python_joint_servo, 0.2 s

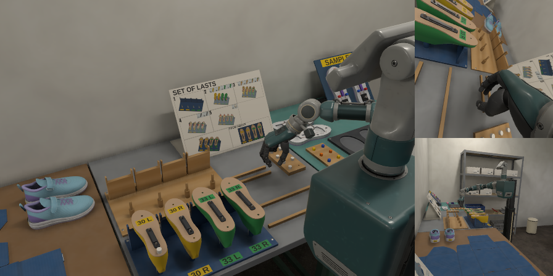R joints 67 66 -78 98 97 -49 -30, 537 -229 102, -1 -1 -100, 59 81 -1, 19, tips 15 29 124, 24 64 125, 6 64 126, -10 40 66, -21 39 60. Torso joints 714. Base. Camera -223 546 880, 71 -46 -53, -56 -83 -3
arm.servo_j([1.172, 1.147, -1.365, 1.702, 1.691, -0.859, -0.522])
arm.gripper.move(0.019)
arm.move_thumb(0.015, 0.029, 0.124)
arm.move_index(0.024, 0.064, 0.125)
arm.move_middle(0.006, 0.064, 0.126)
arm.move_ring(-0.010, 0.040, 0.066)
arm.move_little(-0.021, 0.039, 0.060)
torso.move(0.714)
base.move(0.000, 0.000, 0.000)

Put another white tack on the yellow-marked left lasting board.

arm.servo_j([1.142, 1.166, -1.365, 1.575, 1.793, -0.848, -0.689])
arm.move_index(0.023, 0.064, 0.125)
arm.move_middle(0.006, 0.063, 0.125)
arm.move_ring(-0.010, 0.041, 0.066)
arm.move_little(-0.021, 0.039, 0.059)
torso.move(0.715)
